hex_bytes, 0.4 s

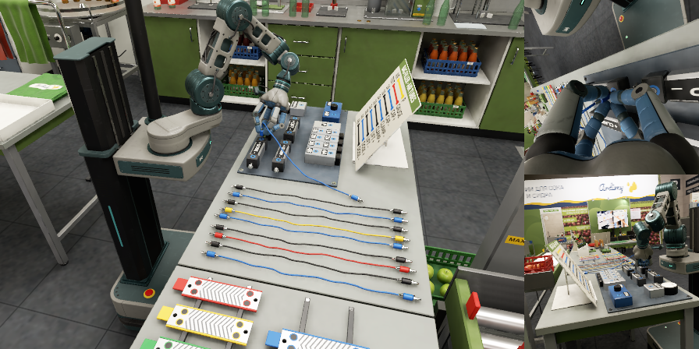R 5 658 1183, -36 77 -53, 89 45 5, 12, tips 0 -21 157, 9 0 153, 0 10 153, -15 0 155. Base. Camera 1584, 0 59 81, 100 1 0

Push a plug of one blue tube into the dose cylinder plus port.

81381582F800800800FFF8007F480C81C80080A80081A80D7DB800818800800800
